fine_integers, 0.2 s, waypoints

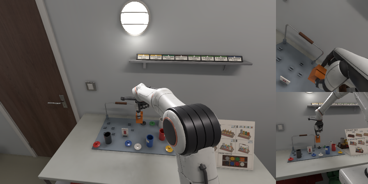R 740 213 196, -2 -2 -100, 100 1 -2, 29, tips 22 32 176, 22 100 178, 9 64 89, -14 60 80, -31 59 72. Base. Camera 33 165 785, 87 7 -49, 8 -100 0
73996,21263,19643,-22152,-22269,410,2851,2166,3220,17620,2176,9965,17783,940,6438,8911,-1441,6028,7960,-3094,5901,7239,0,0,0

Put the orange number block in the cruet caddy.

74774,15999,20076,-22186,-22254,492,1319,2261,4865,17258,2378,8244,17375,941,6448,8913,-1469,6037,7969,-3024,5873,7308,18,-9,5
